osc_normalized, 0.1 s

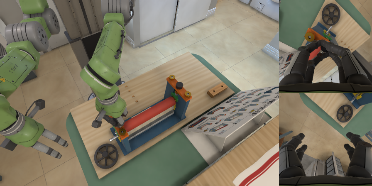R 548 -370 273, 0 1 -100, 78 63 0, 112, tips 19 -64 147, 18 64 147, -18 64 147, -18 -64 146. L 577 -135 238, 0 0 -100, -83 -56 0, 0, tips 19 -5 140, 18 -9 147, -18 4 142, -18 11 149. Base. Camera 851 -181 800, -48 26 -83, 51 86 -3

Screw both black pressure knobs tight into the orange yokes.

[0.002, 0.002, 0.000, 0.000, 0.000, 0.000, -0.78, 0.000, 0.000, 0.000, 0.000, 0.000, 0.000, 0.000, 0.000, 0.000, 0.000, 0.000, 0.000, 0.001, 0.002, 0.000, 0.000, 0.000, 0.000, 1.00, 0.000, 0.094, 0.031, 0.000, -0.127, 0.051, 0.000, -0.125, 0.050, 0.000, 0.138, 0.050, 0.000, 0.000, 0.000]
